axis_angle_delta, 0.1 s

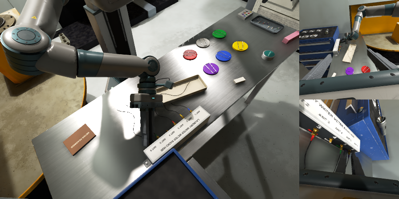R 718 -391 35, 60 -61 -52, -5 -68 73, 15. L 645 164 293, -6 -92 -38, -100 4 5, 128. Camera 901 -471 600, -46 30 -84, 67 74 -10

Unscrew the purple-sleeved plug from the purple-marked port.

right position: 0.1 -0.1 -0.3; rotation: 1.00 -0.05 0.00 23.6; gripper: 2.2
left position: 0.1 0.0 0.0
